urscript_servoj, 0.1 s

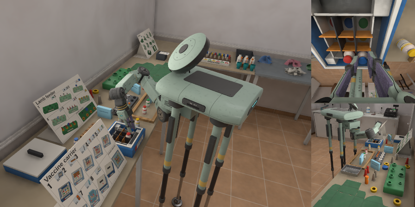R joints 26 107 -69 134 -43 91 94, 361 200 89, -33 -11 -94, 33 -95 0, 24. Torso joints 601. Base. Camera -356 994 949, 48 -70 -53, -80 -60 7
servoj([0.4451, 1.8677, -1.2015, 2.3365, -0.7517, 1.5929, 1.6387])
rq_move(203)
set_torso([0.601])
set_base([0.000, 0.000, 0.0000])

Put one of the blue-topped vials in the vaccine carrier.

servoj([0.4449, 1.8686, -1.2007, 2.3366, -0.7518, 1.5933, 1.6388])
rq_move(177)
